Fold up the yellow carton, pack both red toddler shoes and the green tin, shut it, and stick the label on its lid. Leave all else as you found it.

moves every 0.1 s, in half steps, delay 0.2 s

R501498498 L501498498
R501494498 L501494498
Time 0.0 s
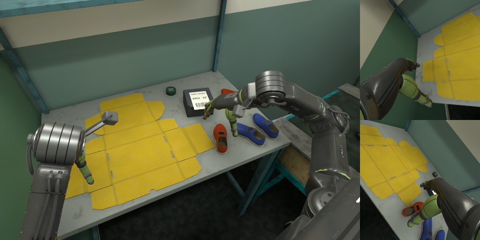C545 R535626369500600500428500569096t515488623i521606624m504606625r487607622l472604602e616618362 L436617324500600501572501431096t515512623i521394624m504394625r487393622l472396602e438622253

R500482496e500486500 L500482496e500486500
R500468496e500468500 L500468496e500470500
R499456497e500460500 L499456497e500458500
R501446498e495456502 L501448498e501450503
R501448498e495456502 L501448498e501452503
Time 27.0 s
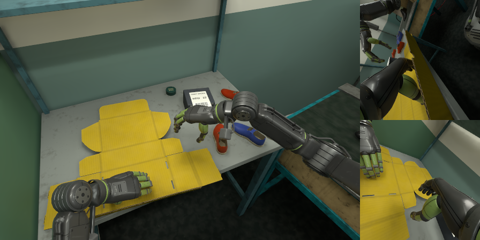C545 R510637367478597509411476538066t515507625i521587625m504587625r488588622l473588609e607630337 L463661325490591540404502471096t515512623i521395624m504394625r487393622l472396602e454643234

L501518498
Lt502500500
R499500502
Lt504500500i503501500
Li503501501
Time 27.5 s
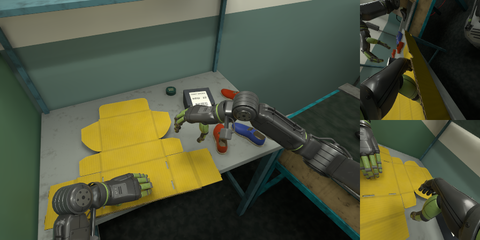C545 R510637367478597509411476538066t515507625i521587625m504587625r488588622l473588609e607630337 L463661325490591541404503471096t513513623i519394624m504394625r487393622l472396602e454644233

Lt505499501i504502501
Li504503501
R499498497 Lt506499501i504502500
Li504501500
Lt506498501
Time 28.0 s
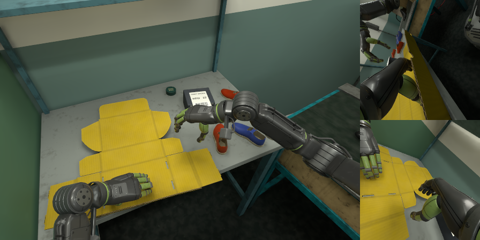C545 R510637367478597509411476538066t515507625i521587625m504587625r488588622l473588609e607630337 L463662325490591541404503471096t513513622i520395624m504394625r487393622l472396602e454644234

Li504500500
Lt506497501
Rt504501500i500503500 Lt507497501i504500500
Rt529517499i501512499m500509501r500503500
Rt551542488i503536488m500531499r499515499l498506498
Rt552565470i505546478m500552487r497537491l492521490 Lt507496502i504499500
Rt523574455i505540475m500553477r496545482l489528483
Rt492561460i503522483m500530483r496534482l490528477
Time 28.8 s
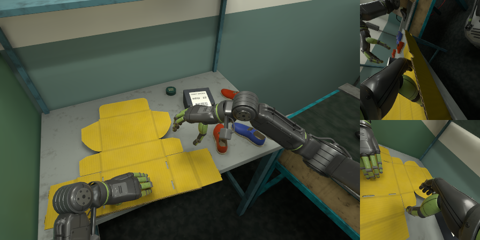C545 R510637367478597509411476538064t543521624i522602623m504598627r487593622l473589609e607630337 L463661325490591541404503471096t514514622i521395624m504394625r487393622l472396602e454643234

Rt483534477i501509491m500513490r498517488l494516485 Lt507496501
Rt490511493i500502498m500504496r499508494l498503496
Rt495499504i501494506m500482513r500498502l500499501
Rt492491511i502482516m501430519r502458519l502479515 Lt508496501
Rt485485516i502477518m501395486r506409503l510438512 Li504502501
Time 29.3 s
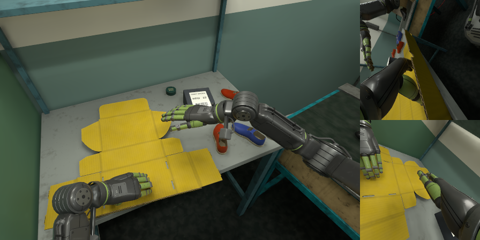C545 R510637367478597509411476538030t560601576i527642598m504650606r483640602l461622587e607630337 L463661325490591541404502471096t514512623i521393624m504394625r487393622l472396602e454643234

Rt478482513i501476516m501413449r507405457l516419481
Rt481488506i500484509m501459441r505441439l514440454 Lt508495501i503502501
Rt488491503i500490504l509477456
Rt496497500l503499478 Lt508496501i503503501
Rt499497501m500500496r500501496l501501493
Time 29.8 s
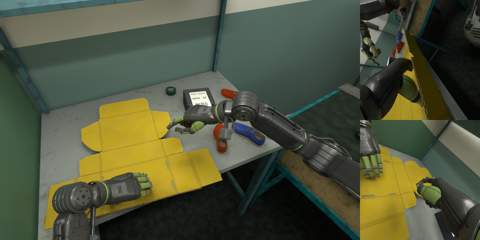C545 R510637367478597509411476538000t537583593i529614620m505539576r490537575l475538578e607630337 L462661325490591541404502471096t515513622i521393624m504394625r487393622l472396602e454643234

Rt500498501l500501497
Rt500498501 Li503505502
hold
hold
Li503505502
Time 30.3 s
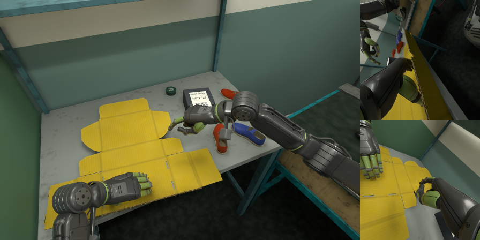C545 R510637367478597509411476538000t533578595i529609621m506540564r490538559l478537555e607630337 L462661325489591541404502471096t515512623i521392623m504394625r487393622l472396602e454643234

Lt509497500i502506502
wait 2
L503518497t507496501
Lt504496501i502507502
Lt503496501
Lt502495501
Lt504495501
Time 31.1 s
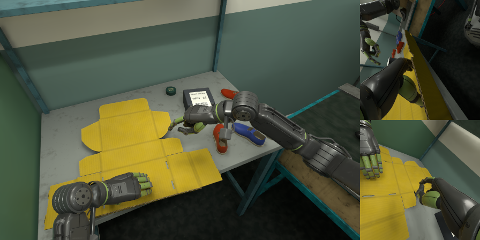C545 R510637367478597509411476538000t533578595i529609621m506540564r490538559l478537555e607630337 L463661325490591541404502471096t515513622i521393624m504394625r487393622l472396602e454643234

R500500500 Lt505496500i503508502
hold
Lt505496501i503510503
Li503512503
Li503514504
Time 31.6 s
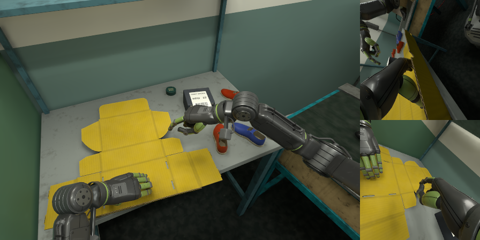C545 R510637367478597509411476538000t533578595i529609621m506540564r490538559l478537555e607630337 L463661325490591541404502471096t514513621i521393623m504394625r487393622l472396602e454643234

Li502515504
hold
hold
Li502515504
hold
hold
Li503514503
hold
hold
Li503514504
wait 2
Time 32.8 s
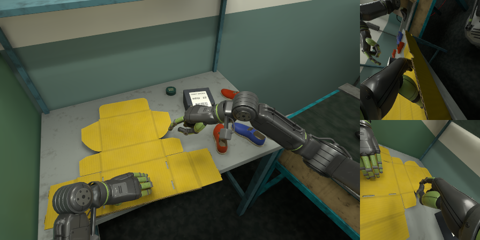C545 R510637367478597509411476538000t533578595i529609621m506540564r490538559l478537555e607630337 L463661325491591541404503471096t514513622i521395624m504394625r487393622l472396602e454644234

hold
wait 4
Re497506497
Re482524485
Re466540472
Re458544464
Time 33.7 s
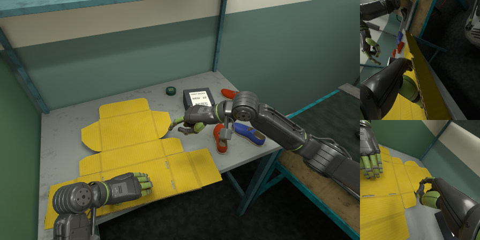C545 R510637367478597509411476538000t533578595i529609621m506540564r490538559l478537555e607630337 L463661325490591541404503471096t514513622i521395625m504394625r487393622l472396602e454644234

R500498500e453540460
Re449536459
R500500500e452530462 Li502513503
Re471518476
hold
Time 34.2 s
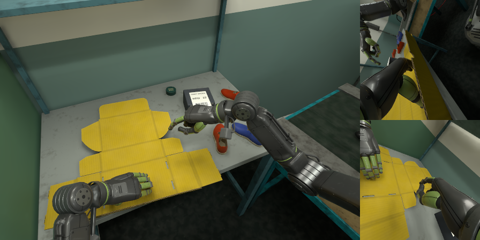C545 R510636367478597509411476538000t533578595i529609621m506540564r490538559l478537555e595641328 L463661325490591541404503471096t514513622i521395625m504394625r487393622l472396602e454644234

hold
hold
hold
R506520530502512501500e524498509 L499522497
R511542560504524501500e532502506 L499526497
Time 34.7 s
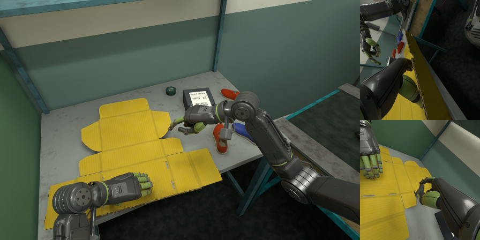C545 R510637367478597509411476538000t533578595i529609621m506540564r490538559l478537555e591643325 L463661325490591541404503471096t514513622i521395624m504394625r487393622l472396602e454644234

R514552574504528501500
R511554573506528502500
R509552570506526502500 Li503513503
R509552566506526502500
R502558550505520504500e502510488
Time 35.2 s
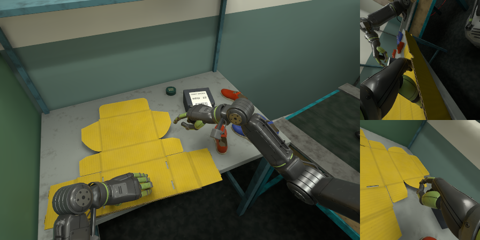C545 R514649383480596517421473555000t533578595i529609621m506540564r490538559l478537555e595644325 L463661325490591541404503471096t514513622i520395624m504394625r487393622l472396602e454644234

R492564531507512505500e514508492 Li504513503
R488568521508508507500e513510490
R483566515507504509500
R472542511507498509500e494506493
R462514509508492512500e490496505 Li504514503
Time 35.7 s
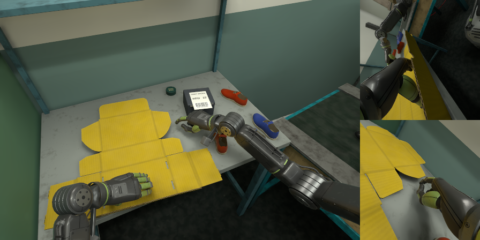C545 R513665394478594525431467564000t533578595i529609621m506540564r490538559l478537555e597647322 L463661325490591541404503471096t514513622i521395624m504394625r487393622l472396602e454644233

R470488506509488516500e503494508
R485472501508486518500
R493462497507480520500i501500500 Li504515504
R492462493505474519500
R495466492502474516500
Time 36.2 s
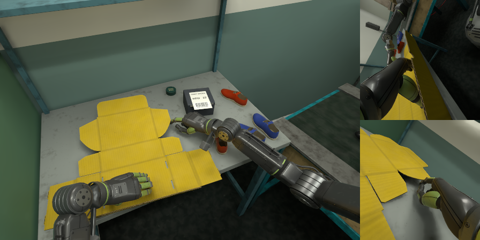C545 R506665396463588529431453554000t533578595i527608622m506540564r490538559l478537555e598646322 L463661325490591541404503471096t514513622i521396624m504394625r487393622l472396602e454644234

R497470492499478513500i502503500 Li504513503
R497472490498478510500
R496470488497478507500i503505498 Li505513503
R496460483494474504500i503504498
R499446476489470502500i503505498
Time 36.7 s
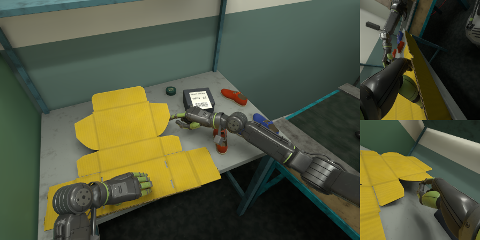C545 R505657393446582520427443538000t533578595i527606623m506540564r490538559l478537555e606640330 L463661325490591541405503470096t514514622i520396625m504394625r487393622l472396602e454644234

R505438465485468499500i503507497
R510440457486470497500i502507497
R515448444485474494500
R521454435484478492500i501505498 Li506513503
R524464428487480489500
